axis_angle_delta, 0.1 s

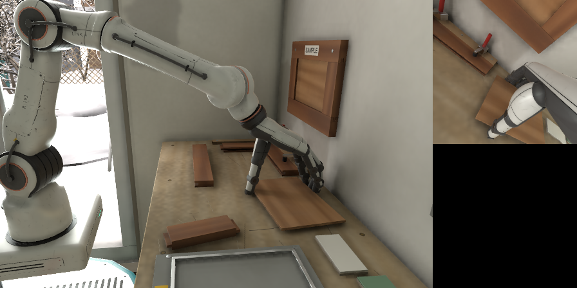R 681 -143 19, 2 0 -100, 100 -2 2, 136, tips 20 -12 176, 30 148 177, 5 150 178, -18 148 172, -40 142 149. Camera 383 -781 356, 19 93 -32, 98 -20 0

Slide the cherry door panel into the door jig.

position: -2.6 3.3 -0.3; rotation: 0.58 0.81 0.10 0.2; gripper: 12.5; thumb: 0.2 2.0 0.4; index: 0.0 -1.1 0.4; middle: 0.0 -0.7 0.1; ring: 0.0 -0.4 0.1; little: 0.0 0.1 0.0
